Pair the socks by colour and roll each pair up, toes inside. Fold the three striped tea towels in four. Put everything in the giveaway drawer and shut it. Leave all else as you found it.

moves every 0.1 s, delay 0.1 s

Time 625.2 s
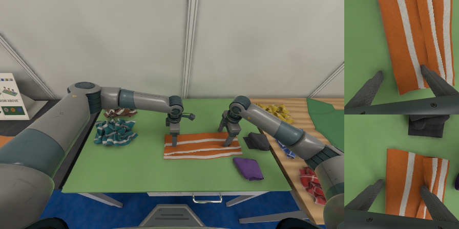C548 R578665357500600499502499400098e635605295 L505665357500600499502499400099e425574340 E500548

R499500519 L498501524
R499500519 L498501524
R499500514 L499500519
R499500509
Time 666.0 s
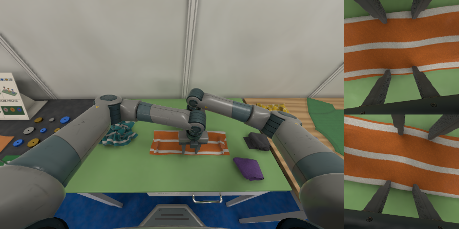C548 R529663364500600500400500498056e604596326 L526663330500600500600500502057e442588338 E500548

R499502498
hold
hold
hold
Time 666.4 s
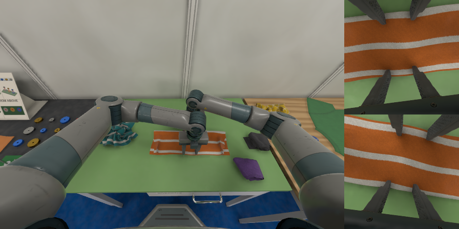C548 R529664364500600500400500498056e604597325 L526664330500600500600500502057e442588337 E500548

hold
R499501499 L499501499
R499503499 L499503499
R499504499 L499505499
R499504499 L500505499
R499505499 L500506499
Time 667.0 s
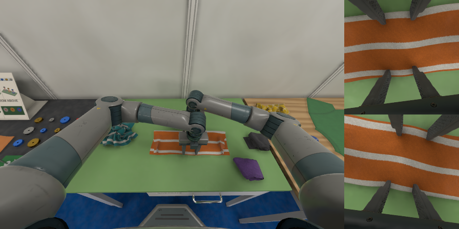C548 R529665364500600500400500498056e604597325 L527665331500600500600500502057e443589337 E500548

L499505499500500500497
R499504499 L499504499500500499509
R499503499500500500490 L499504499500500499490
R499503499500500500490
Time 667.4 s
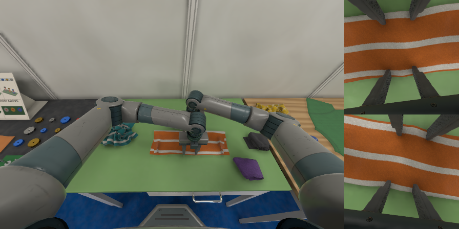C548 R529665365500600500400500498050e604597326 L527665331500600500600500502051e442589338 E500548

R499503499500500500490 L499503499
R500503499500500500503
hold
hold
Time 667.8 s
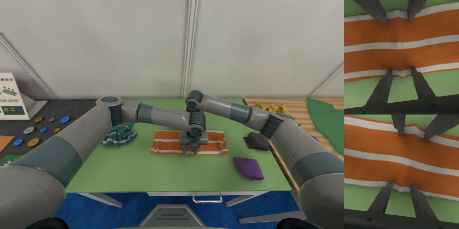C548 R528665365500600500400500498049e604597326 L527665331500600500600500502047e442589338 E500548

R500503499500500500492 L499503499500500500495
hold
hold
hold
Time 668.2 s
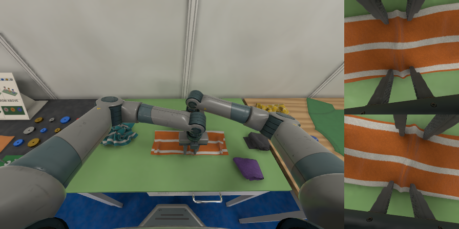C548 R528665364500600500400500498042e604597326 L527665331500600501600500502043e443589338 E500548

R500503499500500500493 L500504499500500499492
hold
R500503499500500500493 L499503499499500500493
hold
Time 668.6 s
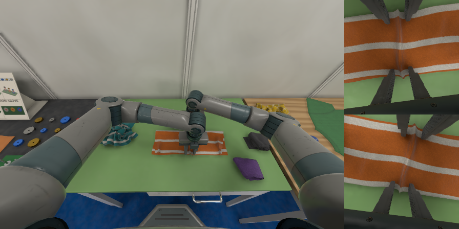C548 R529665364500600500400500498029e604597326 L527665331500600501600500502029e443589338 E500548

R500504499500500500493 L499503499500500500493
hold
R500503499500500500493 L499504499500500500492
hold
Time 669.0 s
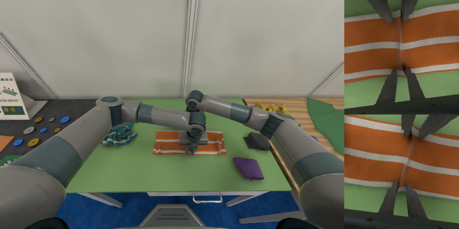C548 R528665365500600500400500498017e604597326 L527665331500600501600500502016e443589338 E500548

R501503499500500500491 L500503499500500500493
R501503499500500500491
L500503499500500499496
hold
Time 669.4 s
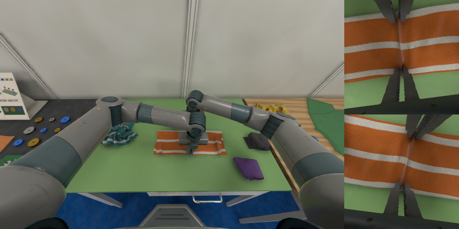C548 R528665365499600500400499498011e604597326 L527665331500600501600500502005e443589338 E500548

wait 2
L500504499
L500504499500500500508
hold
L499503499
hold
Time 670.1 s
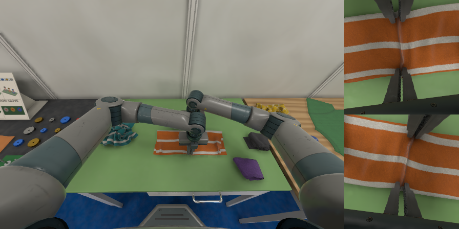C548 R529665365499600500400499498011e604597326 L527665331500600501600500503006e442589338 E500548

R501504499
hold
L500504499
hold
R501503499
L499503499
hold
R500504499500500499496
hold
L500504499
R500503499
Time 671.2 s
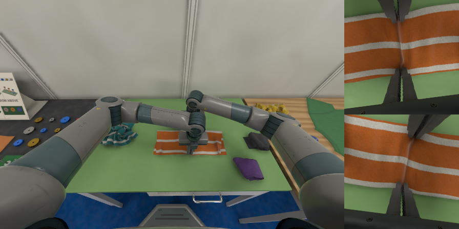C548 R529665364500600500400500498005e604597326 L526665331500600501600500503006e442589338 E500548

R500503499500500500497 L500503499499500500506
hold
L500504499499500500490
hold
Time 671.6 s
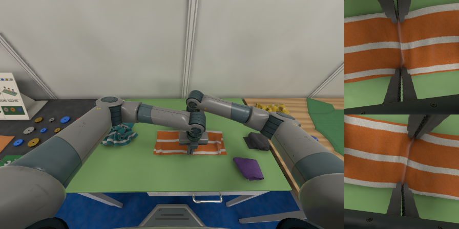C548 R529665364500600500400500498004e604597326 L527665331500600500600500503004e442589338 E500548

R500504499 L499503499
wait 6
R500499499 L499499499500501500500
R500494499 L499495499
R500490499 L499491499
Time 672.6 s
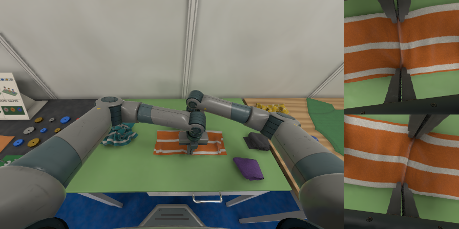C548 R529664364500600500400500498004e604597325 L526664331500600500600500502003e442589337 E500548

R500485500 L499487499
R499482499 L500483499
R499480499 L500481499
R499478499 L500478498
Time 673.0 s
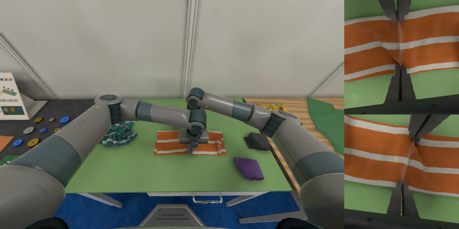C548 R529660364500600500400500498004e605595326 L526660331500600500600500502003e442586338 E500548

R500474499 L499475498
R500470499500500499500 L499470499
R500465498 L500465499
R499461498 L500462498e501475507
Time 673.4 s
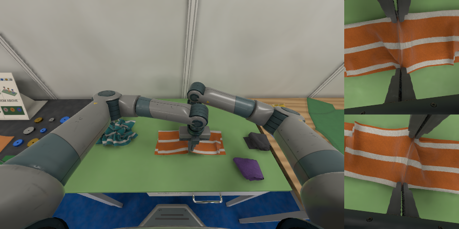C548 R529651364500600500400500498004e605591328 L526651330500600500600500502003e442582340 E500548

R499458498 L501459498e502474507
R499458497e502468511 L501457498
R499457497e503464511 L501457497
R500458497e503465510 L501458497
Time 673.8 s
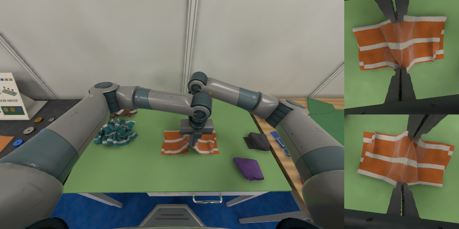C548 R529638364500600500400500498004e606582331 L527638330500600500600500502003e443573342 E500548

R500460497e504466508 L502461496
R501462496e504465507 L503462496
R503463495e507464505 L505464494
R506464493e510460503 L508464493
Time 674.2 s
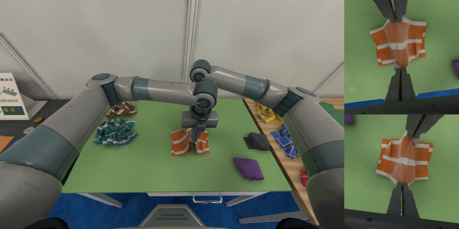C548 R529626363500600500400500498004e607571333 L528626329500600500600500502003e445566343 E500548

R510464491e513462500 L511464491
R513465490 L515465490
R516468488 L517469488
R517474487 L519475487e520476500
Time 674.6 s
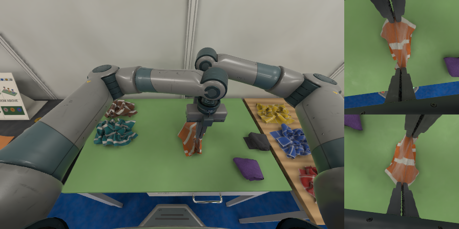C548 R533615360500600500400500498004e612560333 L533615327500600500600500502003e451559344 E500548

R518481486 L519481486
R518487486 L520487486e519475499
R519492485 L520492485
R521495485 L522495485
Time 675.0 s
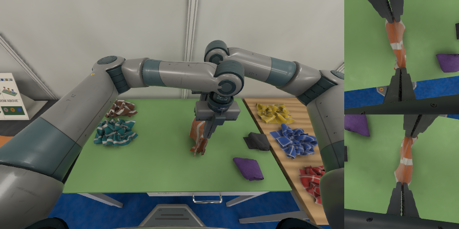C548 R539610356500600500400500498004e618557330 L539610323500600500600500502003e458551343 E500548

R522497483 L523497483
R524498482 L525497482500500499500
R526498480 L526498481
R528498480 L528498480
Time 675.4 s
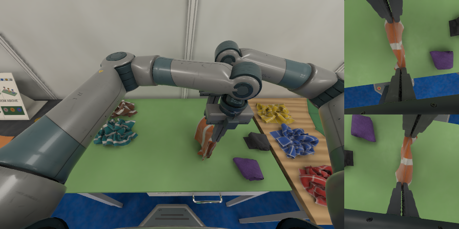C548 R546609352500600500400500498004e623557326 L546609318500600500600500502003e464550342 E500548

R529498479 L530498479
R530498478 L531498478
R530498478 L531499478
R522498483 L522499483
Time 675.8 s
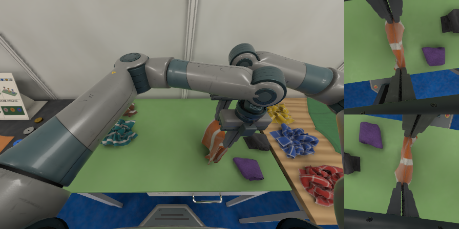C548 R555609346500600500400500498004e632557319 L556609312500600500600500502003e474550340 E500548

hold
hold
hold
hold
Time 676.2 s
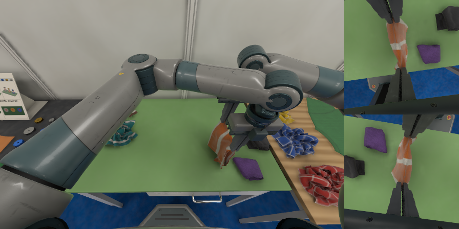C548 R559609343500600500400500498004e637557315 L560609309500600500600500502003e480549338 E500548

hold
hold
hold
L500499499
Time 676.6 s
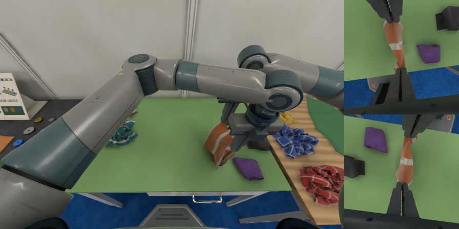C548 R560609342500600500400500498004e637557315 L560609309500600500600500502003e480549338 E500548

hold
hold
L499499498
hold
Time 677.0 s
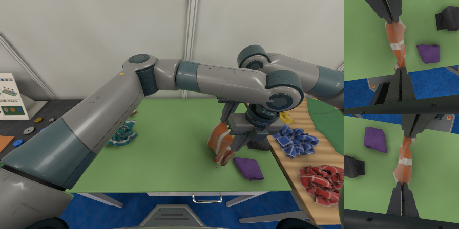C548 R560609342500600500400500498004e637557314 L560609309500600500600500502003e481549337 E500548

hold
R499499499
L499499499
hold
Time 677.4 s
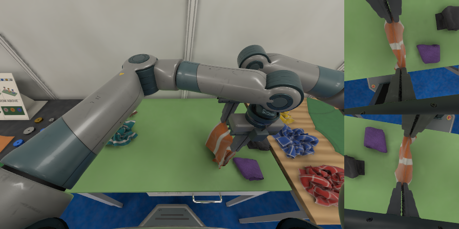C548 R560609343500600500400500498004e637557315 L560609309500600500600500502003e481549337 E500548

hold
hold
hold
hold
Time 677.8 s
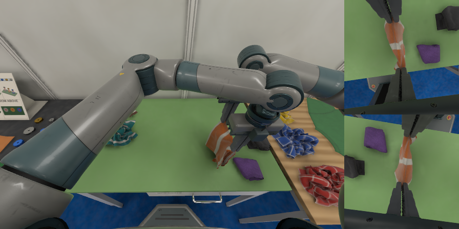C548 R560609343500600500400500498004e637557314 L560609309500600500600500502003e481549337 E500548

hold
hold
hold
hold
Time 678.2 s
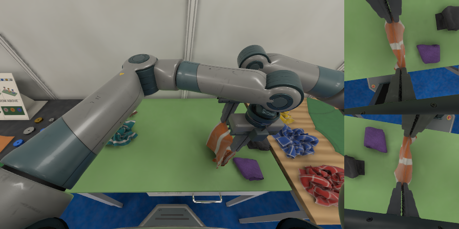C548 R560609343500600500400500498004e637557314 L560609309500600500600500502003e481549337 E500548

hold
hold
hold
R495502499 L495502498
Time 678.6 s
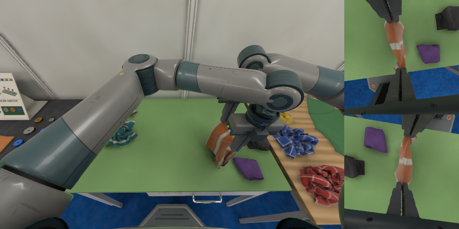C548 R560609343500600500400500498004e637557314 L560609309500600500600500502003e481549337 E500548

R491506499 L492505498
R488509498 L488509498
R486511498 L485511498
R484512498 L484513497
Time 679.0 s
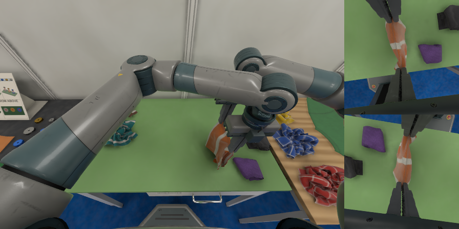C548 R557611342500600500400500498004e635559316 L557611308501600500600499502003e478551338 E500548

R483514499 L483514498500500501500
R482515499501500501500 L482515498
R481516499 L480516498
R479518498501500499500 L479518498500500499500
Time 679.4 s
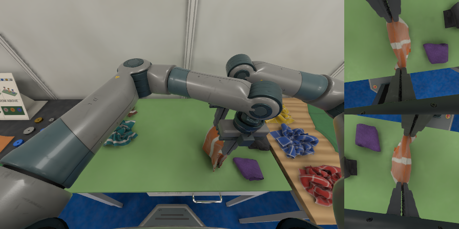C548 R552616342500600500400500498004e632561318 L553616308500600500600500502003e475553339 E500548

R478520498500500497500e478509516 L478520498500500497500
R476522499500500495500 L476522498500500495500
R474525499500500495500 L474525498499500495500
R472527499501500495500 L472527499500500495500
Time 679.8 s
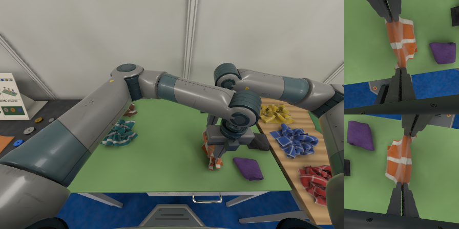C548 R545624342504600500400504498004e624565325 L545624308504600500600496502003e465560342 E500548

R471529498501500495500 L472528498500500495500
R471529499501500495500 L471529498500500495500
R470528499501500495500 L470529497500500495500
R471528498500500495500 L470528498500500495500
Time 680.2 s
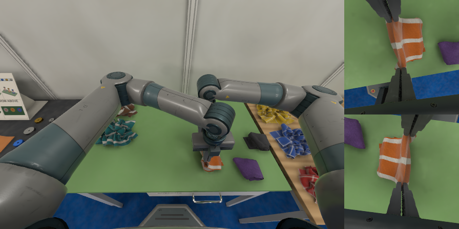C548 R536633342509600500400509498004e613571330 L536633308509600500600491502003e453568342 E500548

R471526498501500495500e463509516 L471526498500501495500
R473525499501500494500e462500517 L472524498500501494500
R474523499501500493500e460498517 L474523498500500493500
R474521499500500492500e457500516 L474522498500500492500
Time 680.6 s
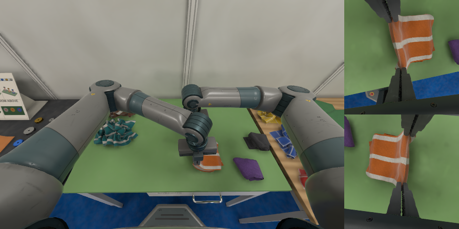C548 R527642342516599501401516498004e601573336 L528642308516599500599484501003e440575341 E500548

R474521499500500492500e454500515 L474521498500500491500
R475520499500500491500e453495515 L474520498500500491500
R475520499501500491500e453496513 L475519498500500491500
R476518499501500491500 L476519498500500491500
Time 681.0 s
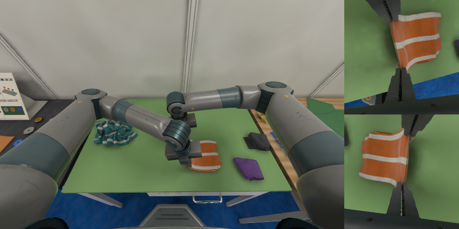C548 R520648341524597500403524498004e590573339 L521648307524597500597476501003e429581339 E500548

R477517499501500492500 L477518499500500491500
R479517499501500492500e454501506 L479518499500500491500
R480517499501500492500e454497505 L480517499500500491500
R481516499501500491500e455496504 L482516498500500491500
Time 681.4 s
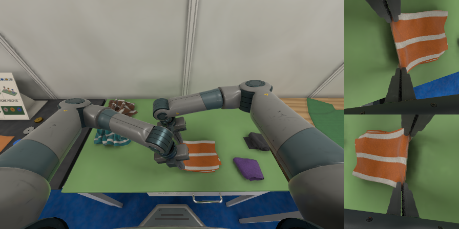C548 R513655341535594501406535499004e572572342 L513654307535594500594465501003e409589331 E500548

R483515499500500492500 L483515498500500492500
R485514499500500492500 L484514499500500492500
R486513499500500492500e461503499 L485513499500500492500e462507477
R487512499501500492500e460499498 L487513499500500492500e464506477
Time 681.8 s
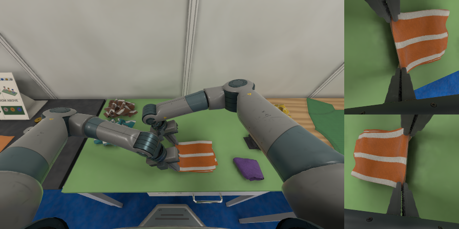C548 R507659341543590501410543499004e559573342 L508659307543590500590457501003e396593324 E500548

R488511499501500492500e461497498 L488512498500500492500e467505477
R492507499e472498498 L492508499501500494500
R496504499 L496504499
hold
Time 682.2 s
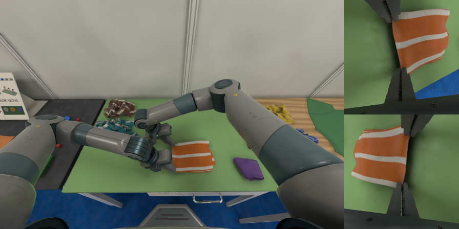C548 R504663341550587501413550499004e550572342 L505663307550587501587450501003e389595318 E500548

R501500500500500500500
hold
hold
hold
